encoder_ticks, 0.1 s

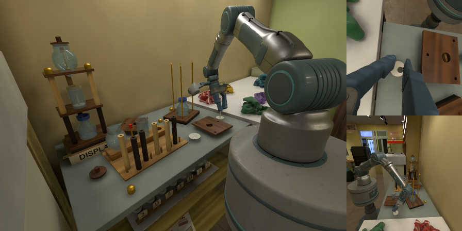R joints 11 58 77 -9 74 -16, 555 -142 69, -50 -4 -87, -15 99 4, 21. Torso joints 197. Base. Camera -227 411 453, 87 -27 -41, -32 -95 -6
2178,2707,2927,1951,2885,1862,21,197,0,0,2048

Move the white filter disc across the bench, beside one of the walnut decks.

2178,2707,2927,1952,2886,1861,27,197,0,0,2048
